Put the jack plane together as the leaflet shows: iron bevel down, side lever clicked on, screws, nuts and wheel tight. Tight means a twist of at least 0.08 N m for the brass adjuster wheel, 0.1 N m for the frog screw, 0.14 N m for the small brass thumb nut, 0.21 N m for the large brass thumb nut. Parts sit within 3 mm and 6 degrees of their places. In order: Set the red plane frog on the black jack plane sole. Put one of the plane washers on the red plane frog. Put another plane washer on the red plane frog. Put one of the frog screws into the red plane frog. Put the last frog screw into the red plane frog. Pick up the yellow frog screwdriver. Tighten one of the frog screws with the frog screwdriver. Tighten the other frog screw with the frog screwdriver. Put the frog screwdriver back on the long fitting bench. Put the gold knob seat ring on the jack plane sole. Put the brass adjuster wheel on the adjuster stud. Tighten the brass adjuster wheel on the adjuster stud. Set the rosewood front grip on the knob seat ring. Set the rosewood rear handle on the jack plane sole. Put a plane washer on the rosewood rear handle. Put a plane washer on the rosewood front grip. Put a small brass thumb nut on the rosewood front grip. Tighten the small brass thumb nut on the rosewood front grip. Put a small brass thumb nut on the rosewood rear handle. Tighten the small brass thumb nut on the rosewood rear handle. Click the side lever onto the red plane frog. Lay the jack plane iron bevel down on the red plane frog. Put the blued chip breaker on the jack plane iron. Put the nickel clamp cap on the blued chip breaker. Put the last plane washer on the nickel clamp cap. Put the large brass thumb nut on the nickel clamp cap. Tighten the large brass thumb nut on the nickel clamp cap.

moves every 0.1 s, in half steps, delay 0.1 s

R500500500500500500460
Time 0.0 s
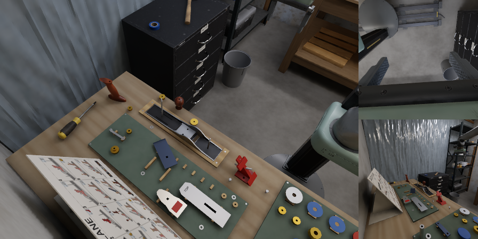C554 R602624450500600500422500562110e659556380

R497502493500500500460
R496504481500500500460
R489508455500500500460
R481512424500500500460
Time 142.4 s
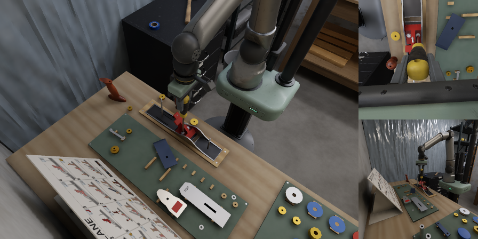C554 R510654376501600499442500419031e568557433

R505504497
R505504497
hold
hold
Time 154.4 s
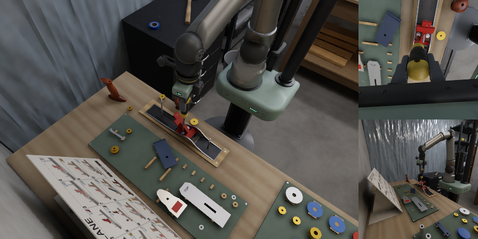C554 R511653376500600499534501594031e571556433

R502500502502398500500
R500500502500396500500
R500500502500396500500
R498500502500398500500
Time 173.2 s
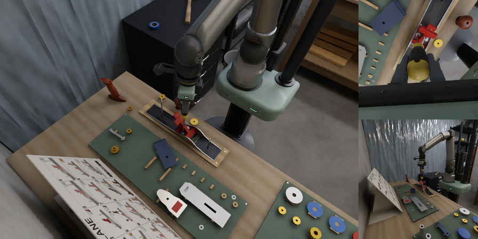C554 R511655376500600500511500599031e570557432

R498502498500568500500
R498502498500570500500
R498502498500570500500
R498502500500572500500e506500493
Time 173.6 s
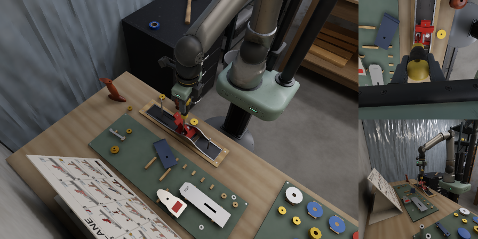C554 R511655376500600500555500584031e570557432

R498502500500572502500
R500502498500568502500
R498502500500544500500
R498502500500518500500
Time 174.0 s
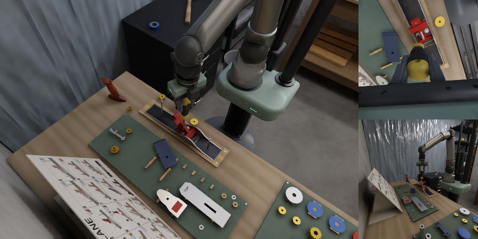C554 R511655375500600500589500546031e571557431

R500502500
hold
R500502500500502500500
R500500500500496500500
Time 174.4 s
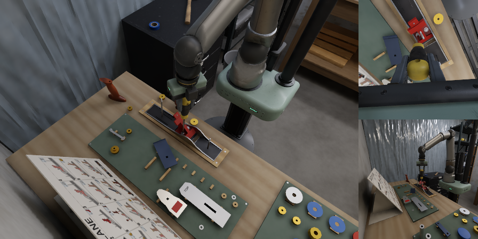C554 R511655375500600500592500540031e571557430

R500500500500490500500
R500496500500488500500
R500494500
R500494500
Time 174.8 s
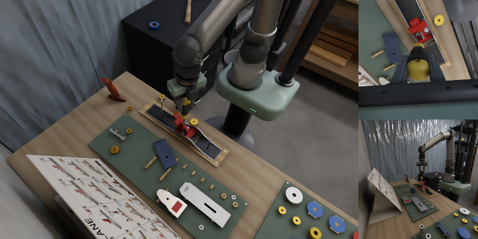C554 R511655375500600500589500546031e571557431

R500498500500498500500
hold
hold
R500478500500500500506
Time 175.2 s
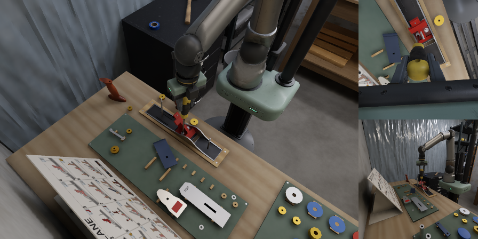C554 R511654375500600500588500547031e571557431

R500456500
R502438500
R496430501500498500500
R474434509500486500500
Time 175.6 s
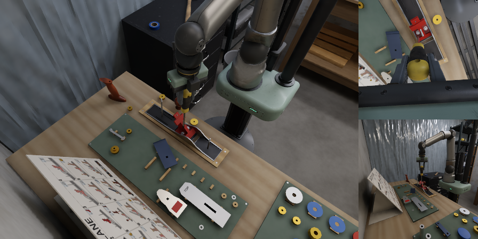C554 R511644375500600500588500547031e572556434

R449448518502470500500
R427478525502454498500
R409504532503442497500
R403518532502438498500
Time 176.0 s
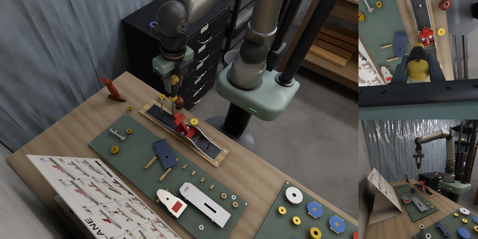C554 R498635380501600501572499570031e570556433

R403518532502438498500
R403518534502440498500
R403518534500440498500
R405518535500438498500
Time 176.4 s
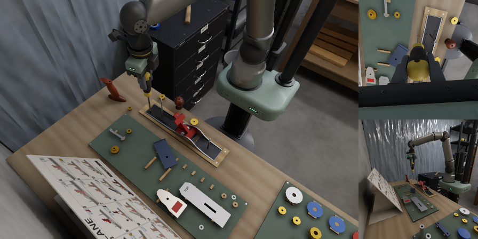C554 R476640387502600503532496595031e558561423

R403518534502438498500
R403518532503440497500
R405518533501440496500
R403518534501438496500
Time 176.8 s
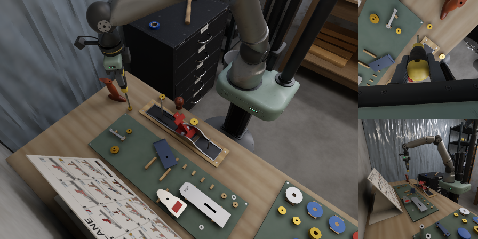C554 R455643395503600506486495599031e541569418

R403518534501438496500
R403518534501440496500
R405518533499440496500
R410516530499442494500
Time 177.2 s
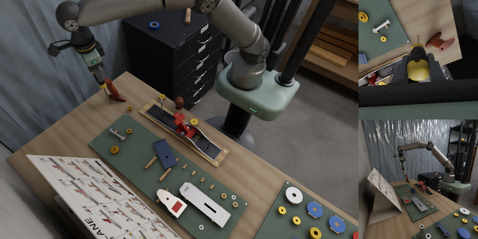C554 R433647403504600508442496581031e521582419

R414516529501446496500
R429524526500456498500
R449534518500468498500
R459538512500474498500
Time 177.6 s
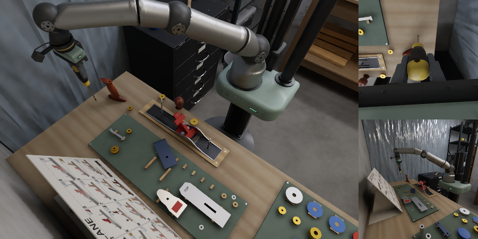C554 R416652409505599509416499554031e502603423

R474538509500484498500
R491538504
R500526500
R500518498
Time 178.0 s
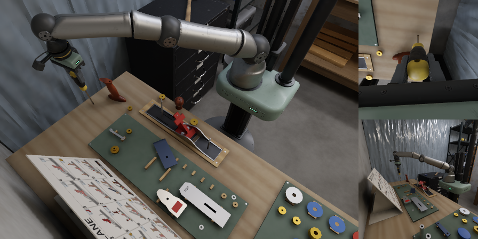C554 R412661410505599510411500546031e495616425

R498510500
hold
hold
hold
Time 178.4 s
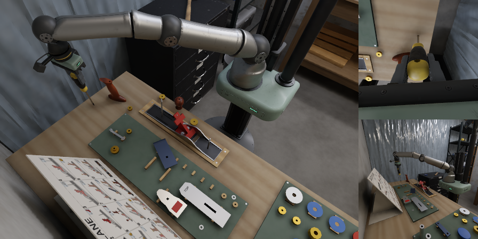C554 R412661410505599510411500546031e496615424

R484522472486500507500
R469536444475500513500
R460552430470500514500
R458566428468500514500
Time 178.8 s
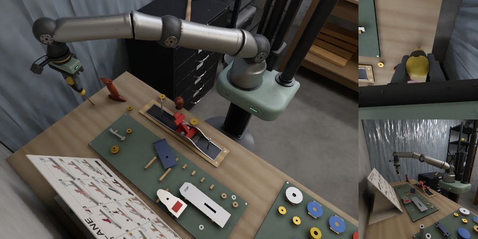C554 R408663402499600500411499545031e496616424

R462578437471500512506
R465588443475502511500
R473594455480502506500
R473574453482500508500
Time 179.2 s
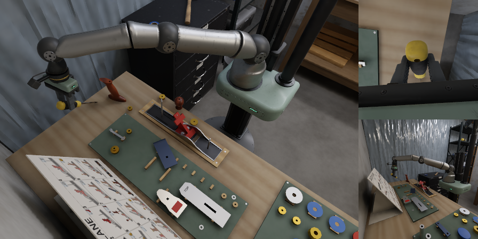C554 R400678389490598481411500546031e494621423

R478576460486500509500
R480578467488500508500
R487570477491500504500
R491558484493502503500
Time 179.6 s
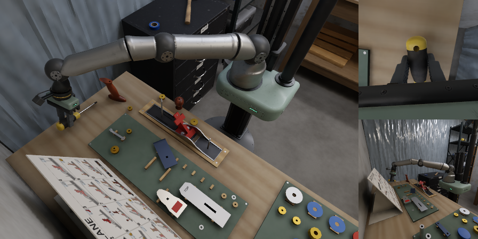C554 R396694381485595472411500545031e492630422

R494538490
R497522495
R497512497498500502500
hold
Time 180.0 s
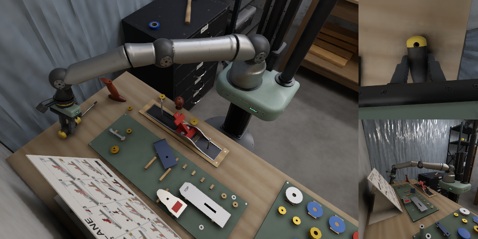C554 R396701379485594471411500546032e491636421

hold
R498504498
R500500500500500500500
hold
hold
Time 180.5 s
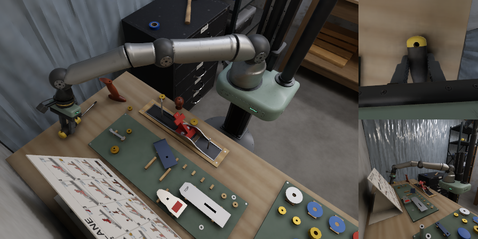C554 R396701379484594471411500546031e491636421

hold
R500500500500500500515
hold
hold
